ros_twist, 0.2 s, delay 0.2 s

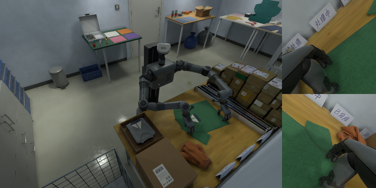R 649 -131 18, 0 0 -100, 98 -19 0, 52, tips 17 12 124, 27 80 125, 6 81 125, -16 82 121. L 717 229 18, 0 0 -100, -98 18 0, 52, tips 17 -12 124, 27 -81 125, 6 -81 125, -16 -81 121. Base. Camera 1049 -859 1103, -63 38 -68, 52 85 0

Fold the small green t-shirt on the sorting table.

right_twist: {linear: {x: 0.000, y: 0.000, z: -0.002}, angular: {x: 0.00, y: 0.00, z: 0.00}}
right_gripper: {position: 0.042}
right_thumb: {thumb_x: 0.000, thumb_y: 0.010, thumb_z: 0.000}
right_index: {index_x: 0.000, index_y: -0.007, index_z: 0.000}
right_middle: {middle_x: 0.000, middle_y: -0.013, middle_z: 0.000}
right_ring: {ring_x: 0.001, ring_y: -0.013, ring_z: 0.000}
left_twist: {linear: {x: 0.001, y: -0.003, z: -0.001}, angular: {x: 0.00, y: 0.00, z: 0.00}}
left_gripper: {position: 0.041}
left_thumb: {thumb_x: 0.000, thumb_y: -0.010, thumb_z: 0.000}
left_index: {index_x: 0.000, index_y: 0.007, index_z: 0.000}
left_middle: {middle_x: 0.000, middle_y: 0.007, middle_z: 0.000}
left_ring: {ring_x: 0.000, ring_y: 0.013, ring_z: 0.000}
cmd_vel: {linear: {x: 0.000, y: 0.000}, angular: {z: 0.00}}
